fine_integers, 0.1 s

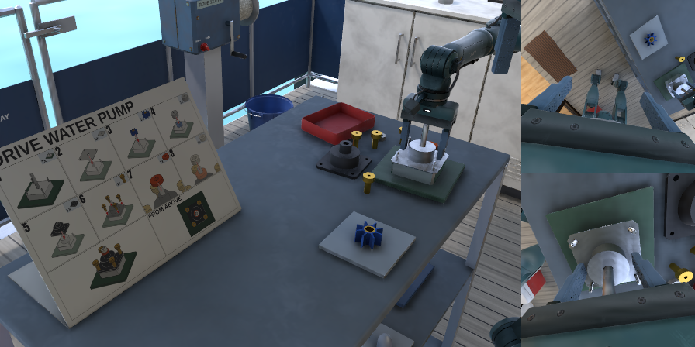R 393 -332 932, 0 0 -100, 80 -60 0, 74. L 472 89 1268, 0 0 -100, 0 -100 0, 110. Base. Camera 860 672 1510, -8 -85 -53, -100 9 1
39313,-33249,93153,28127,13968,-3,7362,47233,8909,126751,31414,1,2,11000,0,0,0

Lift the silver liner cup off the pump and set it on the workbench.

39263,-33246,92981,28087,13993,46,7363,47229,8907,126748,31415,0,0,11000,0,9,-2
